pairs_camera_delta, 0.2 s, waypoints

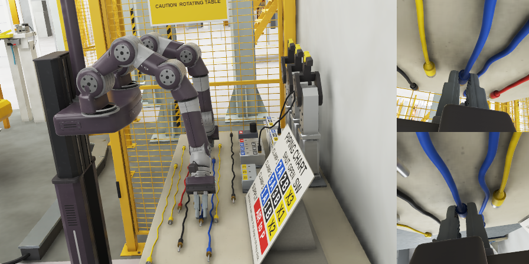R 9 266 1359, 2 92 -38, 100 -5 -8, 13. L 53 54 1978, 10 51 85, -99 6 8, 13. Base. Camera 702, -8 -95 -31

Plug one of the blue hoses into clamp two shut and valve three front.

R: position x=+0 y=-21 z=-6 rotation rx=+2.9 ry=+2.3 rz=-0.6 grip=-13 | L: position x=+0 y=-21 z=-7 rotation rx=-2.9 ry=-1.1 rz=-2.3 grip=-13 | base forward=+0 left=+0 turn_left=+0.0
